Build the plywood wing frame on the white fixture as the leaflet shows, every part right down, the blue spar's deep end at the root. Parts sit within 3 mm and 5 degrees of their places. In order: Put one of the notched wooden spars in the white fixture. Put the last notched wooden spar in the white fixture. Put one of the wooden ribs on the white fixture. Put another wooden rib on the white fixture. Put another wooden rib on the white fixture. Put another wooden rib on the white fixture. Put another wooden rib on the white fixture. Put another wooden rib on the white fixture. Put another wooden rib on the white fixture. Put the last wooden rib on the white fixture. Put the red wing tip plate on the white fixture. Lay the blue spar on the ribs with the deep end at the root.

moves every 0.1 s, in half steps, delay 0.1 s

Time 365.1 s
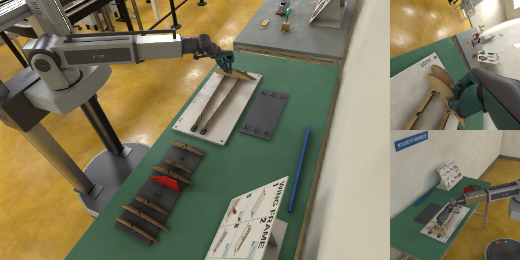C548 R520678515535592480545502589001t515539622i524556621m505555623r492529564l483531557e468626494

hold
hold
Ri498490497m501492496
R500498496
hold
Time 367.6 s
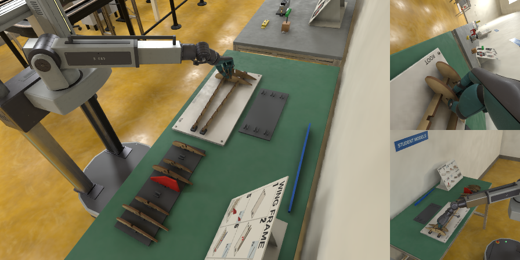C548 R520686515536591480551498586003t514537622i524554621m507556623r493529564l483531556e466634495

Rt500499500i500501500m500501500r500500499l500500501
Rt500497500i500503501m500503500r501500500l501500500
Rt500493500i500508502m500507500r500500503l501500504
Rt501491500i500511502m500510500
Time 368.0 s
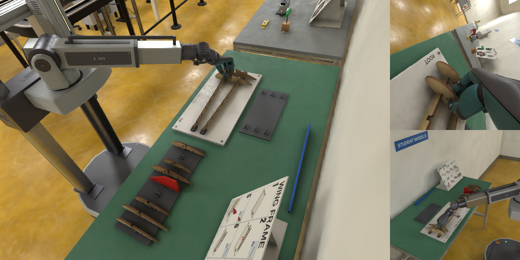C548 R520686515536591480551498586007t514536622i524556621m507558623r492529564l483531556e466634495

R500488498i500509501m499508500r499501509l500500509
R500474498t501497500i500505500l500500505
R498454496t500499500l500501508
R498438494t500503500i500498500m500499500r499502506l499502507
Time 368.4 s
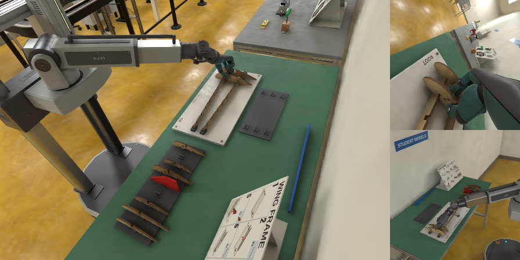C548 R520684515536591480551498586025t515528622i524567623m507567623r492529572l483531563e466632495

R486440470t500504500i500496500m500496500
R468454436t500506499m500498500r500501502l500501503
R456472412t500501500i500498500m499500500r500500501l500500502
R452490404m500499500
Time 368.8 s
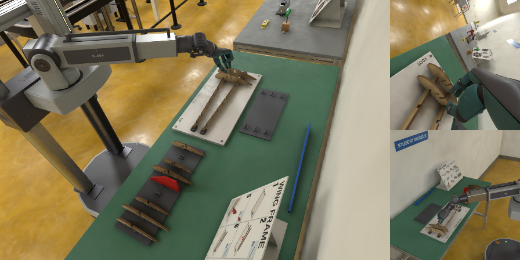C548 R517672509536591480551498586019t515531622i524564623m506565623r491531578l482532570e462622489

R450500402500500502500t500499500
R450504402r500500499
R452504402
R452504400
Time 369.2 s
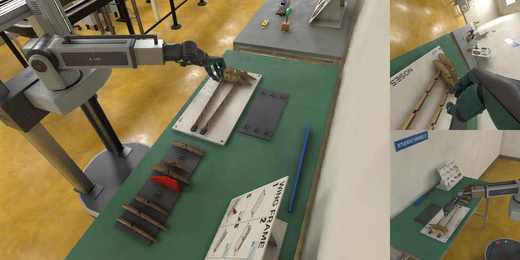C548 R506671488536591481551498586018t515531622i524564623m506564623r491531579l481532571e451620472

R450506400500498502500
R450506402
R450506402
R450506402498500502500
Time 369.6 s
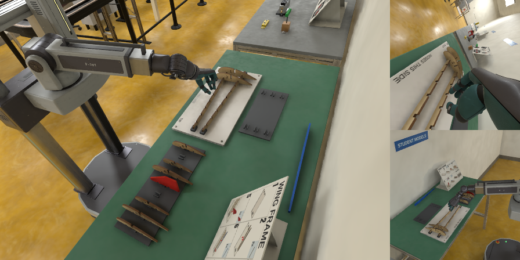C548 R496671470536591482550497586018t515531622i524564623m506564623r491531578l481532571e441621455

R452506402
R452506402
R450506400
R450504400
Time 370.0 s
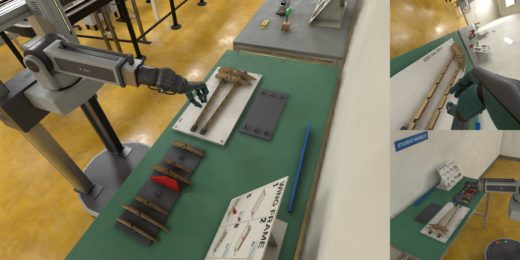C548 R484672447536591481550498587018t515531622i524564623m506564623r491531578l481532571e431622438

R450504400498498502500
R450506400
R450506400
R452506400500500504500
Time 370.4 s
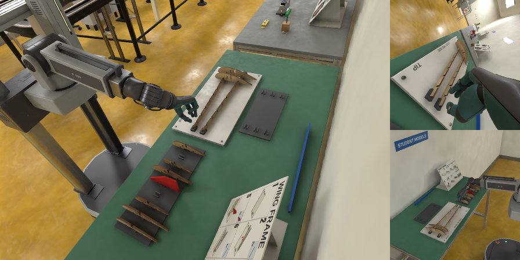C548 R473673427537591481549498587018t515531622i524564623m506564623r491531578l481532571e422622422

R452506400
R452506402
R450506400498500502500
R450506400
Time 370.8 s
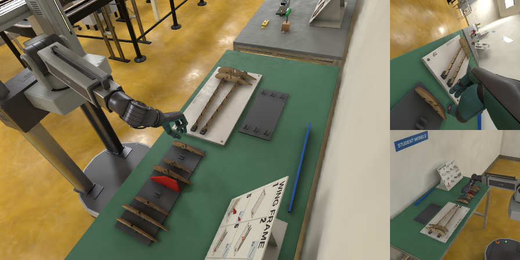C548 R462674406536592482549498587018t515531622i524564623m506564623r491531578l481532571e415623405

R450506400
R452506402
R452506402500498502500
R452506402
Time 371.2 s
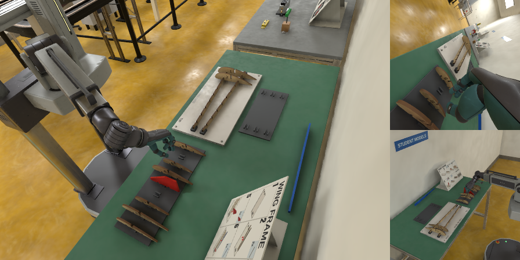C548 R451675385536591482549498587018t515531622i524564623m506564623r491531578l481532571e407624387

R452506402
R450506400498500502500
R452506402
R452504404
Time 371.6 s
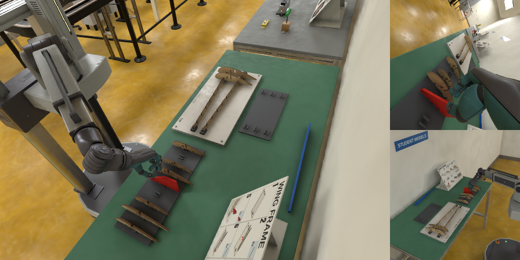C548 R440676364536592482547498588018t515531622i524564623m506564623r491531578l481532571e399625368

R452506404
R454508406500500504500
R462512422
R472514444498500502500
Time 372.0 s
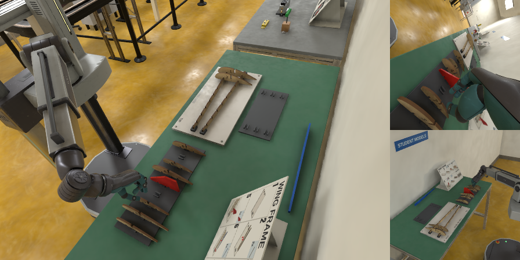C548 R430677344536592483547498588018t515531622i524564623m506564623r491531578l481532571e392626349

R486510472
R496504490
hold
hold
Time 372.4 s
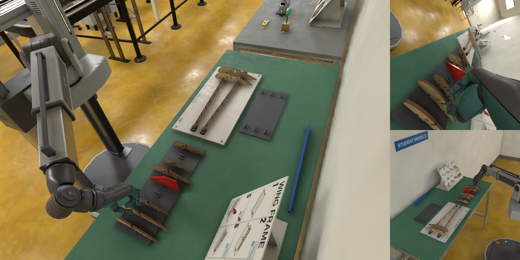C548 R425679336535592482547499588018t515531622i524564623m506564623r491531578l481532571e389627342

hold
hold
R504500502
hold
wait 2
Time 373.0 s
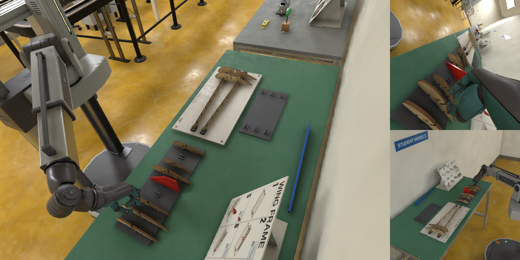C548 R426679336535592482547500588018t515531622i524564623m506564623r491531578l481532571e389627343

R500514500500498500500
R500528500
R500536500
R502538500
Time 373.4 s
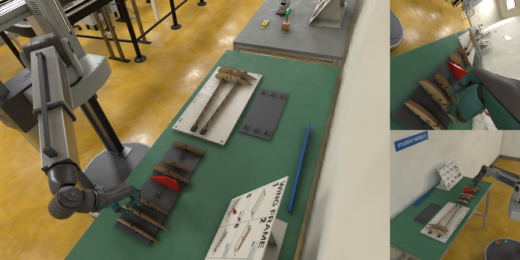C548 R426681337535592482547500589018t515531622i524564623m506564623r491531578l481532571e389630342

R502530500
R502522500
R500512500
hold
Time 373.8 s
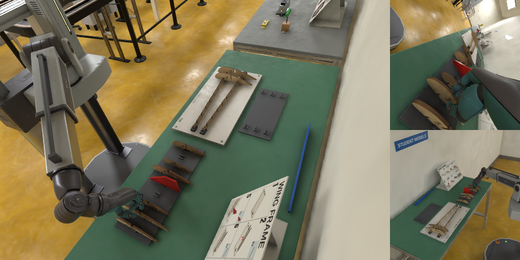C548 R426688337535592482546500589018t515531622i524564623m506564623r491531578l481532571e389635342

R502500500
Rt500501500i500497499m500499500
R502500500t500504500i500494499m500495500
Ri500495499
Rt500504500i500498500m500495500
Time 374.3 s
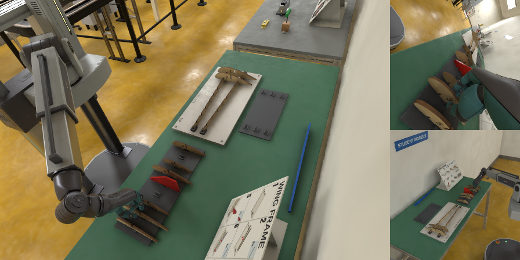C548 R426689337535592482546500589013t515533622i524560622m506561623r491531578l481532571e389636342

Rt500503500i500498499m500495500
Rt500503500i500496499m500495500
Rt500503500i500497499m500495500
Rt500504500i500502501m500495500
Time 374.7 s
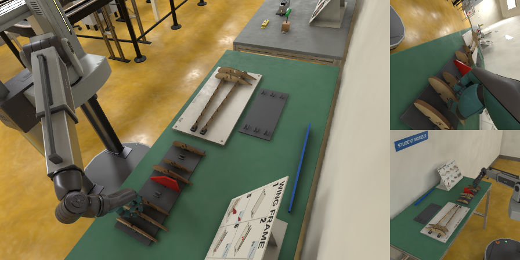C548 R426689337535592482546500589005t515536622i524556621m507556623r491531578l481532571e389636342

Rt500499500i500502501m499500500
Ri500502501
Ri500498500m500501499
Ri500495499
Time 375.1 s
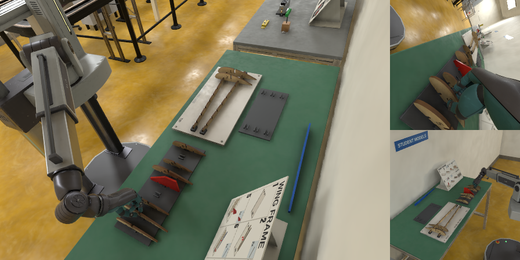C548 R426689337535592482546500589006t515536622i524558622m506555623r491531578l481532571e389636342

hold
Rt500502500i500499500m500499500
Rt501509497i499498499m499496498r500500498l501500499
R502498500t502516494i498495498m499492496r500499496l502499496
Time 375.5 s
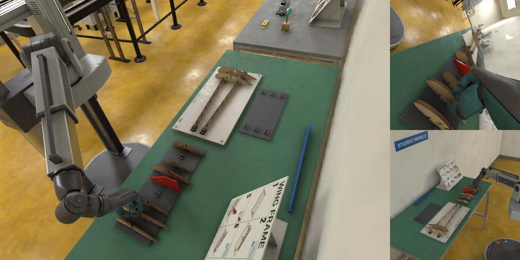C548 R426689337535592482546500589005t515535622i524554621m507556623r491531578l481532571e389636342

R502484500498498500500t502519492i498491497m499490495
R502466500498496500500r500499496l502499496
R500440500t501516493i498491497r500499496l502500496
R502420504m500492496r500499496l502500496
